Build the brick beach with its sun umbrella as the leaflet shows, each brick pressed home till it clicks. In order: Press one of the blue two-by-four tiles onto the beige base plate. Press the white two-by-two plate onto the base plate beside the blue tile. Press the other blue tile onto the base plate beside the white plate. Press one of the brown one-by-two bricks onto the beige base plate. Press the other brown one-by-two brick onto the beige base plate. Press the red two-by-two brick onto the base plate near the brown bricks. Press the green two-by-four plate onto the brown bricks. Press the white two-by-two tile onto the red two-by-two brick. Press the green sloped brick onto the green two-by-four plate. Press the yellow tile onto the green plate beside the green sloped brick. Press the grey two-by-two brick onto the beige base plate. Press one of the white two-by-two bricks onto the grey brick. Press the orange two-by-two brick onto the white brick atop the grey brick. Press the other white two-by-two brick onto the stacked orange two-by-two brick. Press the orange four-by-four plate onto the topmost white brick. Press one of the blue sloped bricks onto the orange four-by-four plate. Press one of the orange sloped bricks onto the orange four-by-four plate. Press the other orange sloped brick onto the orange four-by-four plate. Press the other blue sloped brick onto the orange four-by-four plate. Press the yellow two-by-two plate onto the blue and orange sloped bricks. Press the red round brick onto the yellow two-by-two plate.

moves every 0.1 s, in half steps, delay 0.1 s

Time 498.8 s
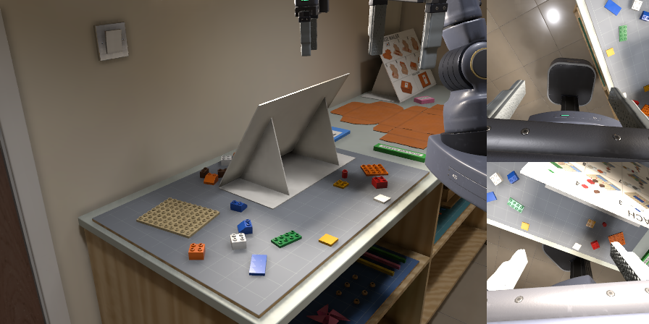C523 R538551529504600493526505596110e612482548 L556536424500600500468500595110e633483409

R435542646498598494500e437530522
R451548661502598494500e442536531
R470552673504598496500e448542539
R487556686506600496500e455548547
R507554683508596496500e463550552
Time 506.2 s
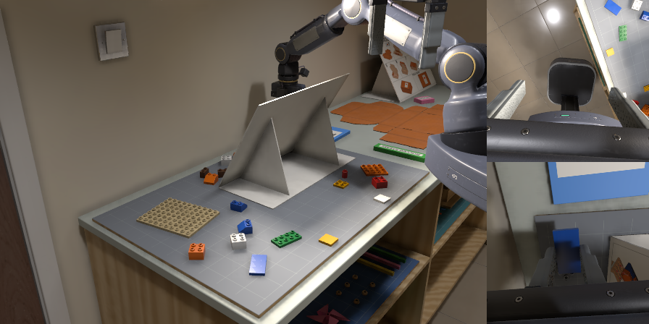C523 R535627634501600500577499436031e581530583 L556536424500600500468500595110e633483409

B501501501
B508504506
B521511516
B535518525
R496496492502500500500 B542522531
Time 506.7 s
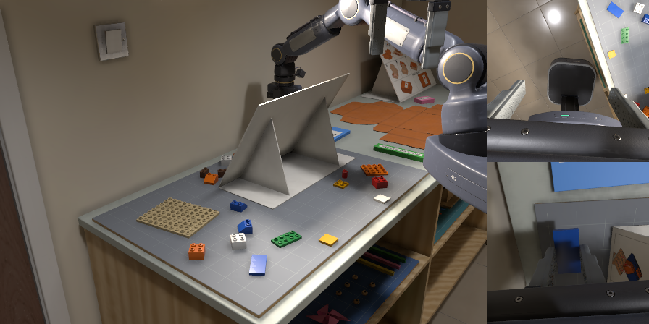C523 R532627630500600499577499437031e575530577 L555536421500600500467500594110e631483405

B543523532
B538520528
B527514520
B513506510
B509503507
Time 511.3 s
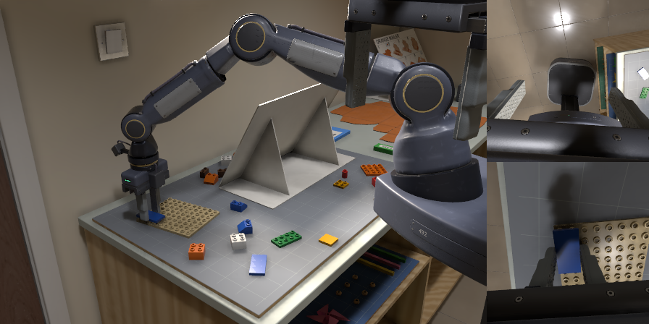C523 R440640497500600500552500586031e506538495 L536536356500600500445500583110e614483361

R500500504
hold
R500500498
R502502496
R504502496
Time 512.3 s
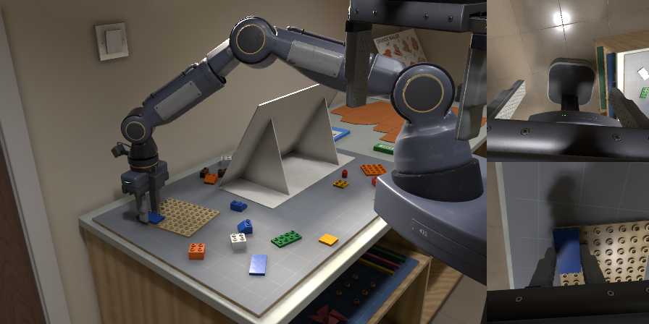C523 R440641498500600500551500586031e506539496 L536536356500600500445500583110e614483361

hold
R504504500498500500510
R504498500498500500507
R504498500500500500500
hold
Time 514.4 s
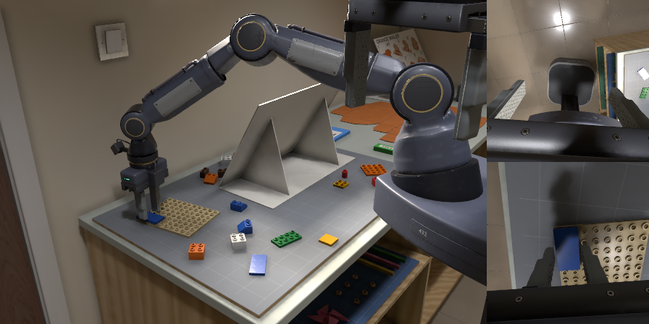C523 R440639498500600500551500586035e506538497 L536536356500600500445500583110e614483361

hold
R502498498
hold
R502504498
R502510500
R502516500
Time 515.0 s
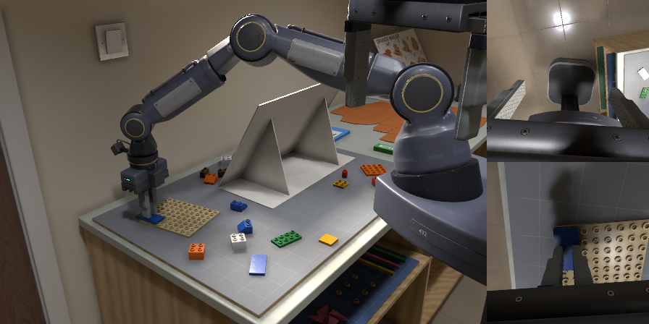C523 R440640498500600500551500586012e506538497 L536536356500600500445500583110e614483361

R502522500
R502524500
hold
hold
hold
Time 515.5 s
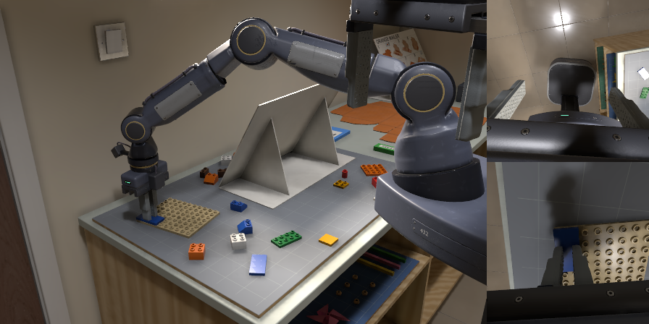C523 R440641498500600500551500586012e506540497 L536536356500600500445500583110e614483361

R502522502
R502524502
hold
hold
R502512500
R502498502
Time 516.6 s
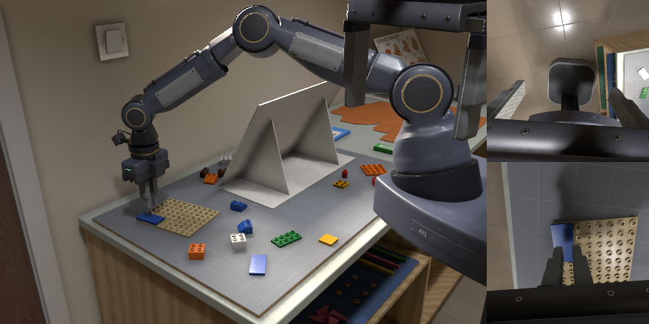C523 R442633500500600500552500585012e509533499 L536536356500600500445500583110e614483361

R555494593502504504500
R562498606502506504500
R562498606504506504500
R562498602504504504500
R562498604504504506500
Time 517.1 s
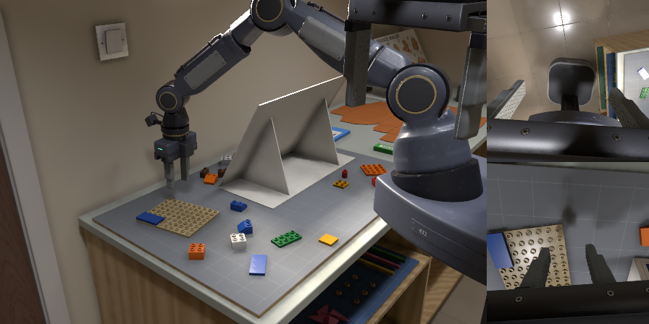C523 R456631526496600503555500583046e519524511 L536536356500600500445500583110e614483361

R562498606504504506500
R562498606504504504500
R562498604504506504500
R560498604504506504500e543508549
R562498608504506504500e545514549
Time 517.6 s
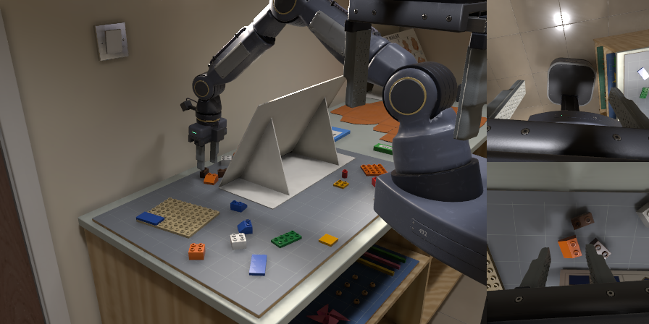C523 R471632552492600506558500581046e530522523 L536536356500600500445500583110e614483361

R562498606504504504500
R562498604504504504500
R560498604504504504500
R564498608504506504500
R560500602504506504500
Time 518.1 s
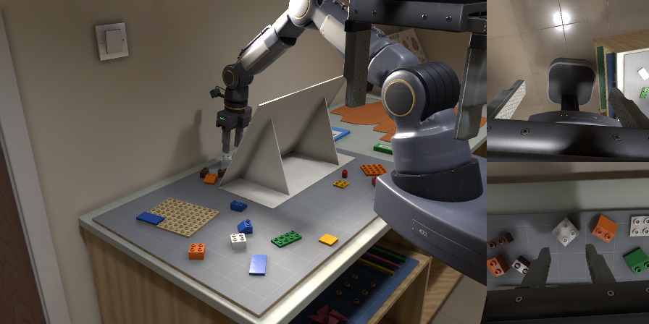C523 R488631582488599509562500578046e542527535 L536536356500600500445500583110e614483361

R555510593504504504500
R544518573504502504500
R529520548502502502500
R515516521
R506510506
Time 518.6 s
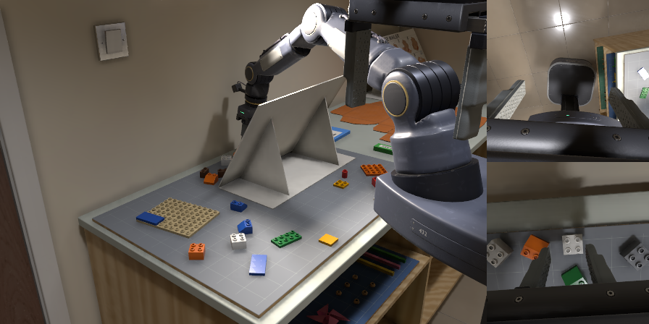C523 R502635607485598512565500576046e549538543 L536536356500600500445500583110e614483361

hold
hold
hold
R502498500
R502502500
R502512498
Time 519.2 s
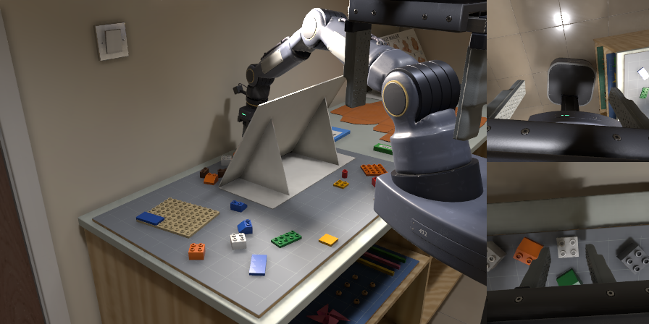C523 R502637608485598513565500576046e549540544 L536536356500600500445500583110e614483361

R502522498
R502528500
R502524500
R502514498
R502504498
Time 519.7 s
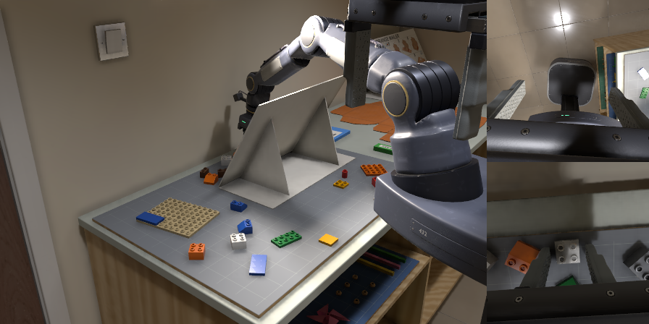C523 R502643608485598513565500576046e549544545 L536536356500600500445500583110e614483361

R502500500
R502498500500502502460
R502498498500502502460
R502498500502500500460
R502498500
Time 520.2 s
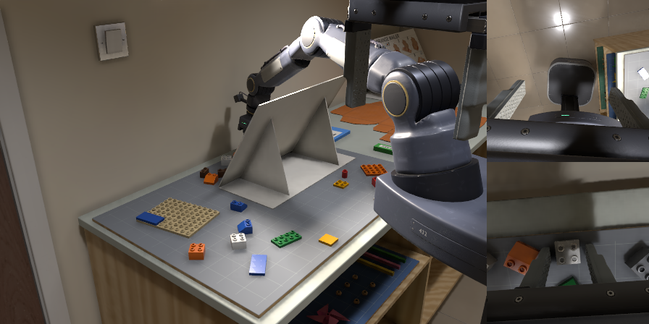C523 R502643608485598513566500575046e549544545 L536536356500600500445500583110e614483361

R502498498500500500460
R502498498500500500469
hold
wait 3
R500486498
R496472492
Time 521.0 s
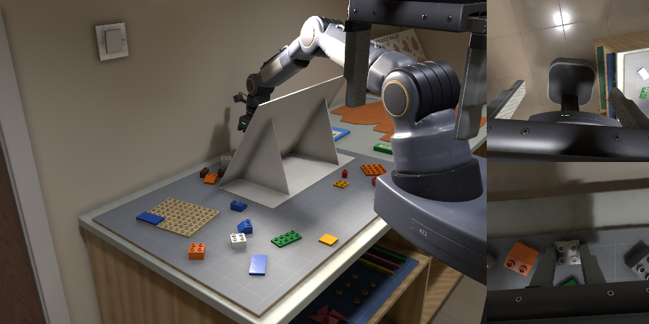C523 R502644608485598513566500576031e549544545 L536536356500600500445500583110e614483361

R485452475
R471440454500498500500
R456436431498496500500
R445444415498496500500e482436463
R439462406500496500500
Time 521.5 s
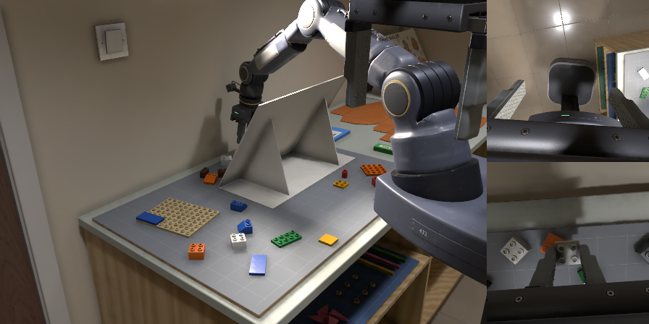C523 R497633600485598513565500576031e546531539 L536536356500600500445500583110e614483361

R442482402500494500500
R444492403
R446496401498496500500
R448498397498494500500
R452498397
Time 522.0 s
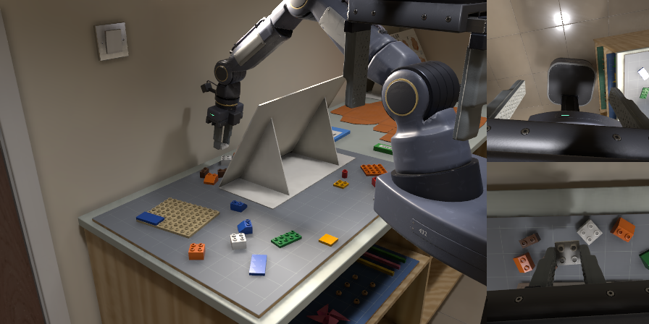C523 R480626574484598512562500579031e538519528 L536536356500600500445500583110e614483361

R454498395500496500500
R456496397500496502500
R458496395500496502500
R460498392500494500500
R464498394e472494456
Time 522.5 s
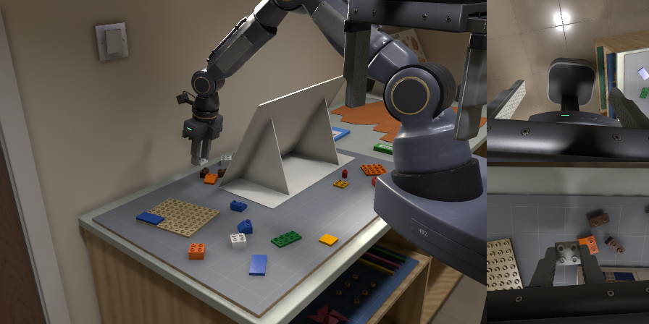C523 R465626543483598511558500582031e529514515 L536536356500600500445500583110e614483361

R464498392500496500500
R468502392500494500500
R470506390
R474518390500496500500
R476532392500494500500
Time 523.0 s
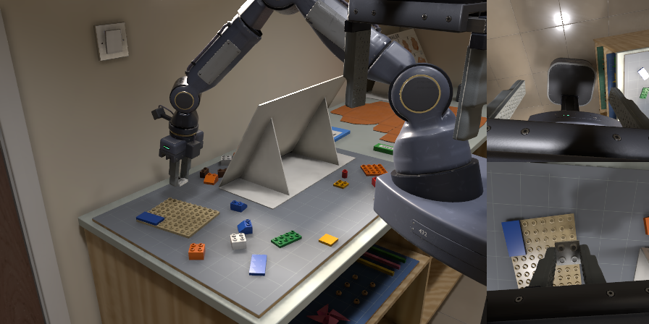C523 R456626516483598511554500584031e520513501 L536536356500600500445500583110e614483361

R483542413
R490542435
R496532464
R499520484500498502500
R500508496
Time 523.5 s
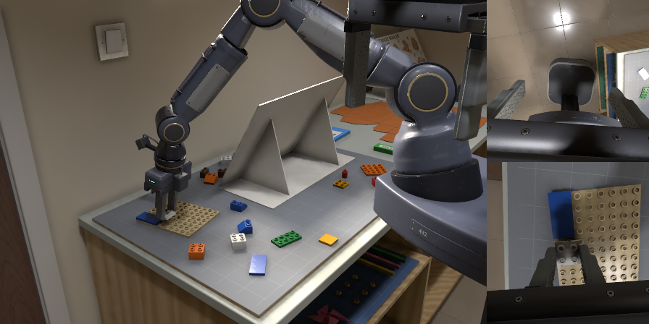C523 R451637492483598511552499585031e512520489 L535536356500600500445500583110e614483361

hold
hold
hold
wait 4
R502502500
R502506500
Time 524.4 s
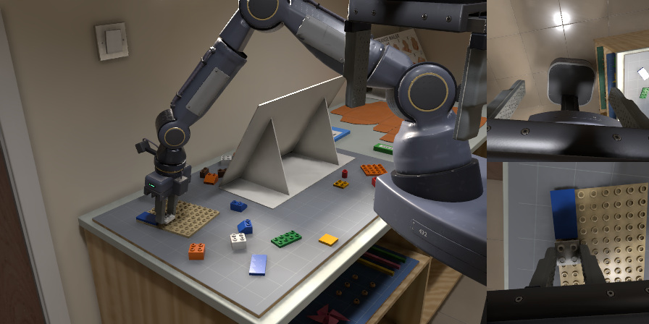C523 R450638491483598510551500586031e511521489 L536536356500600500445500583110e614483361

R502508500
R500508498
R500504500
R500502502
R502502504
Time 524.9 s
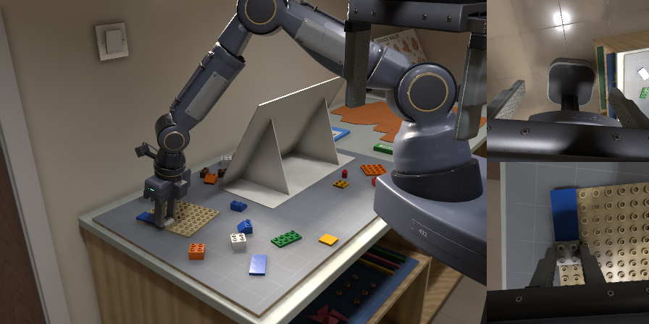C523 R450641492483598511551500586031e510522489 L536536356500600500445500583110e614483361

R504502504
R504506502
R502510500
hold
hold
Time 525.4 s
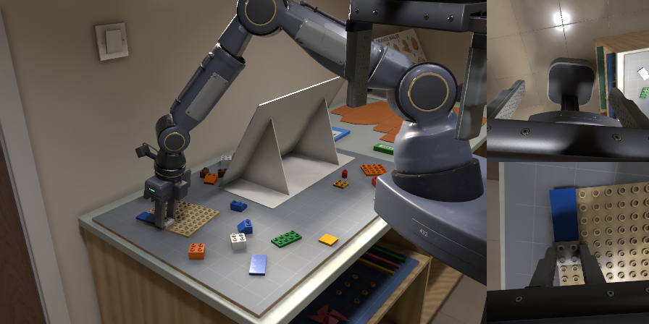C523 R450641492482598511551500586031e510523489 L536536356500600500445500583110e614483361

hold
hold
R502504502498500500510
R502498502498500500507
hold
hold
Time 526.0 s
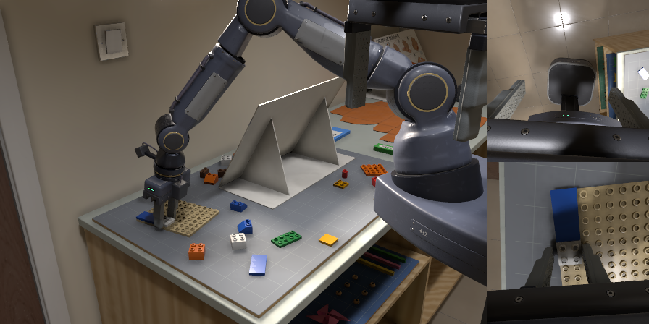C523 R450641492483598510551500586041e510523489 L535536356500600500445500583110e614483361

R504498500
R504496500
R502484498
R502472498500500500500
R502476498496500494500
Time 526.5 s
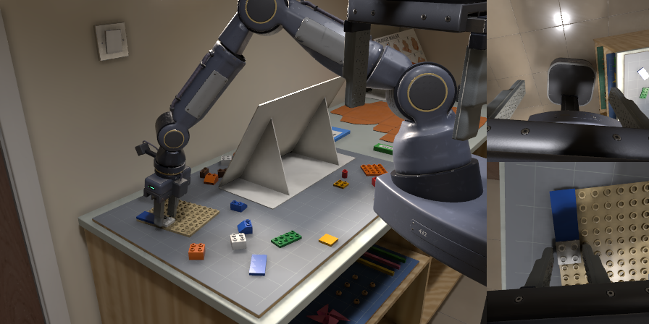C523 R450640492483598510551500586038e510522490 L535536356500600500445500583110e614483361

R502488500493500488500
R502496500491500485500
R504498500491500485500
R502498500491500485500
R502498498493500486497
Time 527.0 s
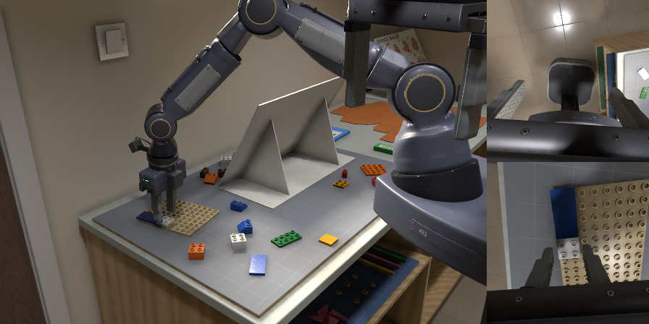C523 R450637492493600504551500586038e511524494 L535536356500600500445500583110e614483361

R504502500496500492500
R502504498498500498500
hold
hold
R502498500500500500477
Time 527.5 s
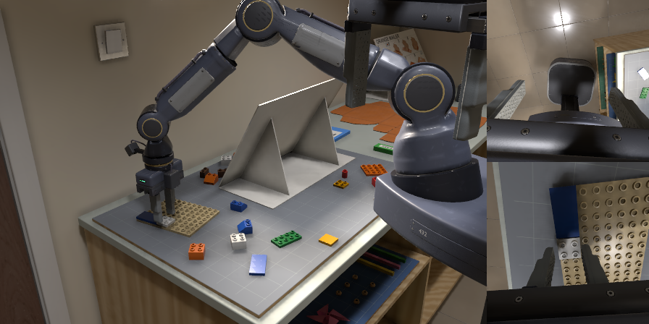C523 R450638492500600500551500586035e509528495 L536536356500600500445500583110e614483361

hold
hold
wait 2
R504504500
R504512500
R502516500
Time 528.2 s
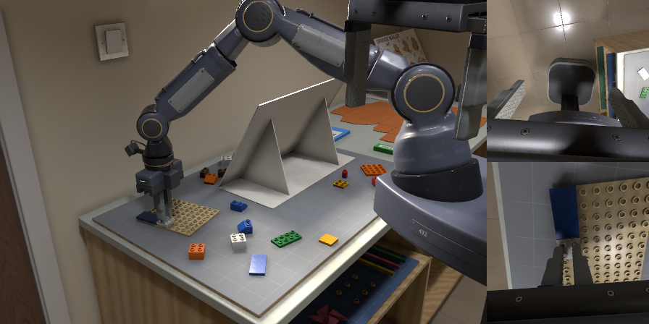C523 R450638492500600500551500586012e509528495 L536536356500600500445500583110e614483361

R502516500
hold
R502512500
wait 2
R502516500
R502518500
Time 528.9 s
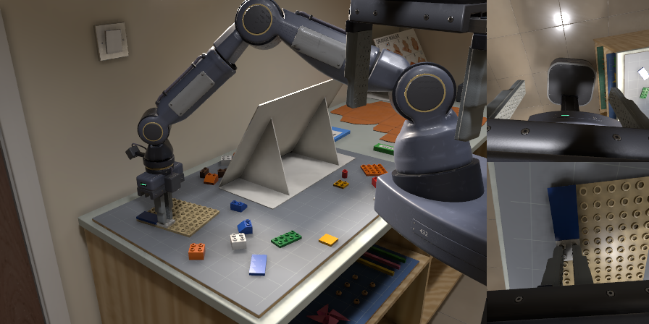C523 R450640492500600500551500586012e509529495 L536536356500600500445500583110e614483361

hold
hold
R502508500
R502494500e504496506
R504472498500502500500e512480507
R510452495500506502534
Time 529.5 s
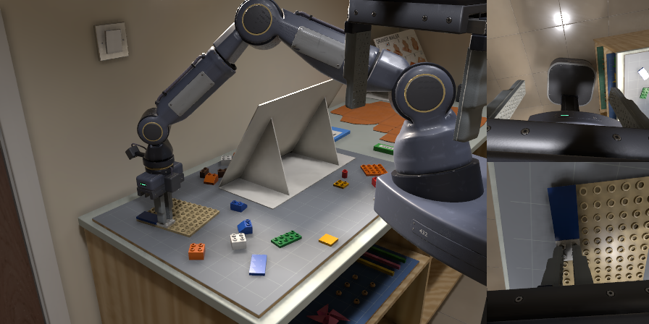C523 R450640492501600500551500586012e509529496 L535536356500600500445500583110e614483361

R527456480500514502500
R546472465500526500500
R567488448500540500500
R584496437500550500500
R594498429500556500500
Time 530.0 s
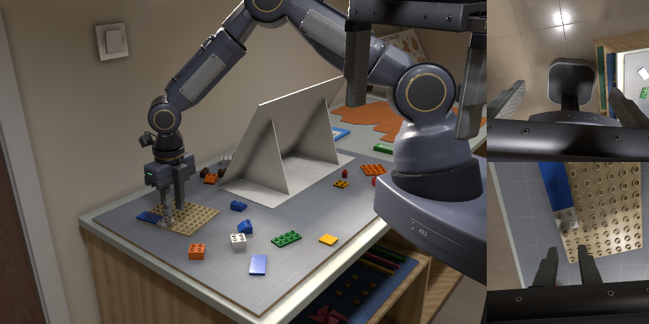C523 R459632485500600500567500574033e514517492 L536536356500600500445500583110e614483361

R594498429500558500500
R594498429500558500500
R592498429500556498500
R592500431498554498500
R592502431498556500500
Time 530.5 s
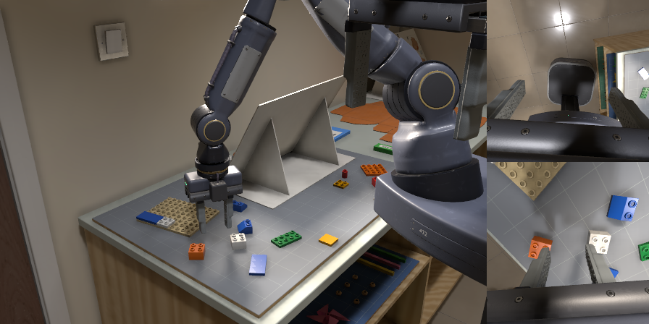C523 R484632465500600500596500529046e520504476 L536536356500600500445500583110e614483361

R575510442500548500500
R563520454500538498500
R538520474500522500500
R519516487500510500500
R510510495
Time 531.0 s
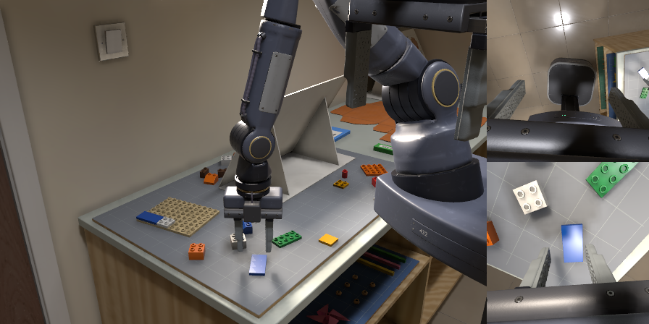C523 R502635452500600500600500491046e523501460 L536536356500600500445500583110e614483361

R504502498
R502498500500500500500
hold
R502500500
R502508500
R504516500
R504524500
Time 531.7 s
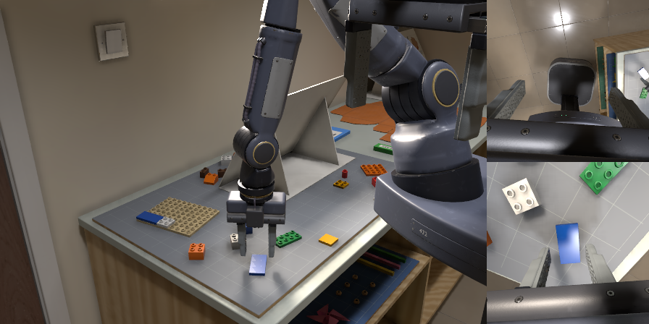C523 R503638451500600500599500488046e522503458 L536536356500600500445500583110e614483361

R502526498
R502520500
R502510500
R502502500
hold
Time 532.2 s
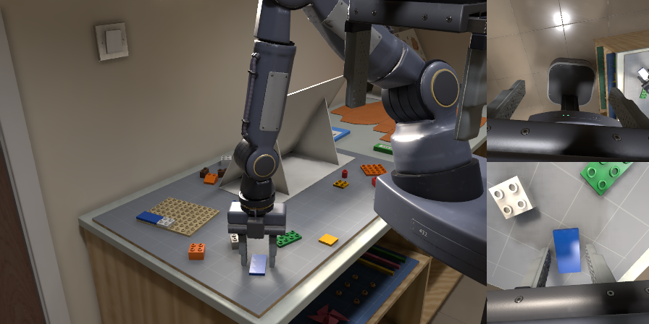C523 R504643450500600500599500488046e518508456 L536536356500600500445500583110e614483361

R502498500500500500460
R502498500500500500460
R502498500500500500460
hold
R502498500500500500469
hold
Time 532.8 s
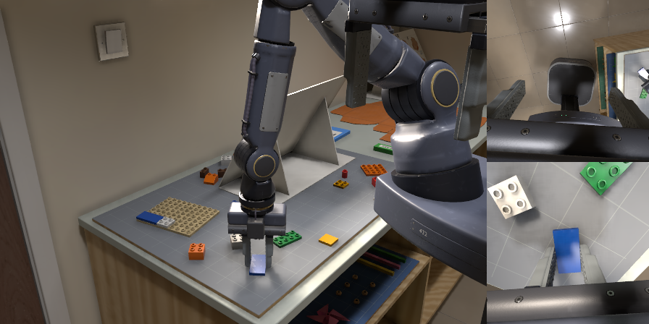C523 R504643450500600500599500488031e518508456 L536536356500600500445500583110e614483361

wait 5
R500488504500498500500
R494472508500494500500e513480525
R477452521500480500500
R456438537500466500500
R435436554500450500500
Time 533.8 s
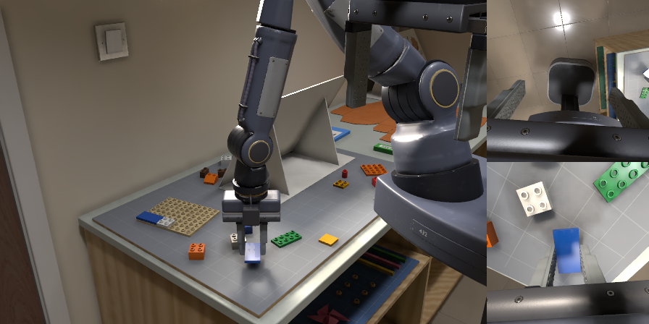C523 R500636454500600500600500500031e521503462 L536536356500600500445500583110e614483361

R418444567500436500500
R409464575500430500500
R409490575500430500500
R409514575500428502500
R414530571500432502500
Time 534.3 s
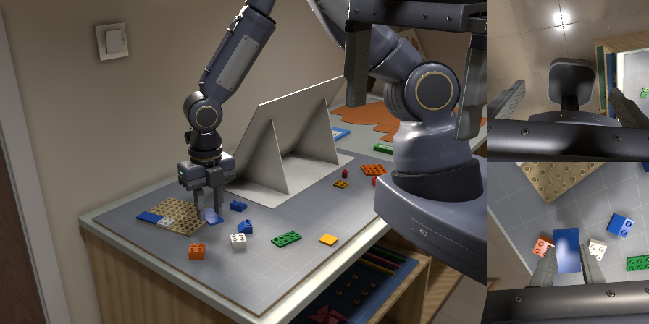C523 R479626471501600500586499551031e522503483 L536536356500600500445500583110e614483361

R428542560500444502500
R447546545500456502500
R471536524500472502500
R487522509500488502500
R498508502
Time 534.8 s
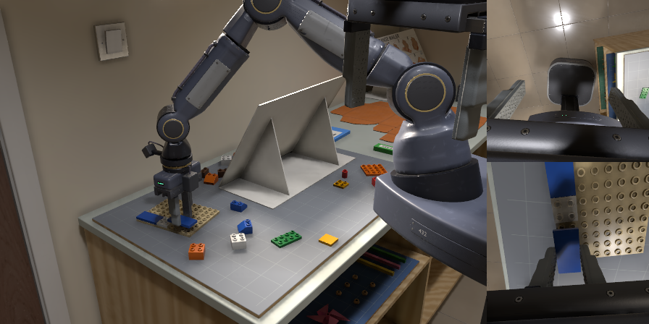C523 R461637485500600499552500585031e513519494 L535536356500600500445500583110e614483361

hold
hold
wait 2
R504502502500498500500
R506508502500496500500
R504510500
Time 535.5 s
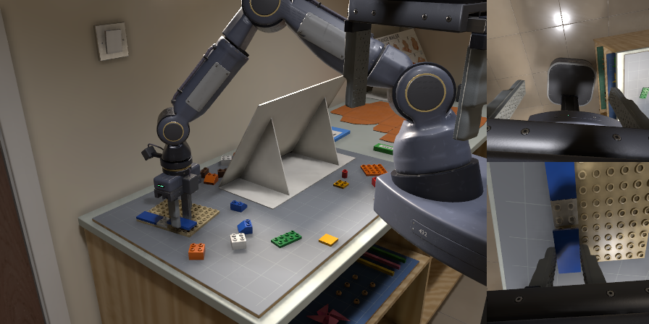C523 R461639486500600500551500586031e512521494 L536536356500600500445500583110e614483361

R502508498
R500504500
R498502502
R500502504
R504502504
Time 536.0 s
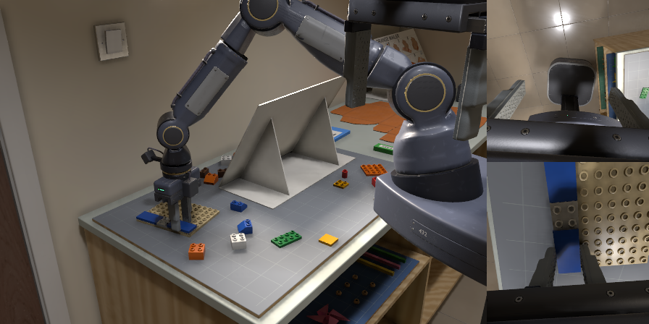C523 R460641486500600500550500586031e512522494 L536536356500600500445500583110e614483361

R504506502
R502510500
hold
hold
hold
R502504500500500500510
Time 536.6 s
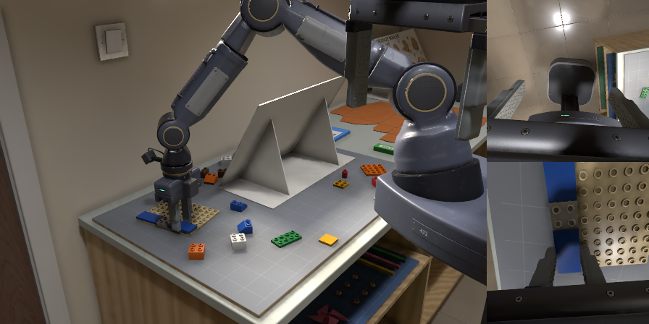C523 R461641486500600500550500586031e511523494 L536536356500600500445500583110e614483361

R502500500500500500507
R502498500
hold
hold
R504496500
R504490498
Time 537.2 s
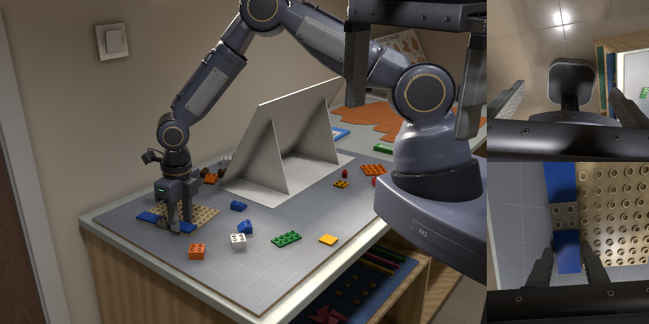C523 R460641486500600500550500586038e511523494 L535536356500600500445500583110e614483361

R502484498e506494504
R502482500e506492504
R504488500e502496502
R502494500e500498500
R502496500e500502500
